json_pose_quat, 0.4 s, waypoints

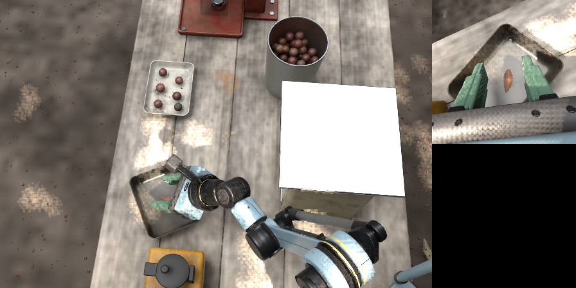R 426 45 59, 60 35 -72, 50 -87 0, 50. Camera 117 159 1010, 31 -26 -91, -65 -76 0
{"arm": {"position": [0.426, 0.045, 0.059], "rotation": [0.099, -0.895, -0.240, -0.363], "gripper": 0.050}}

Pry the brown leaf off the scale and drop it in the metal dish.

{"arm": {"position": [0.437, 0.052, 0.107], "rotation": [0.099, -0.895, -0.240, -0.362], "gripper": 0.094}}
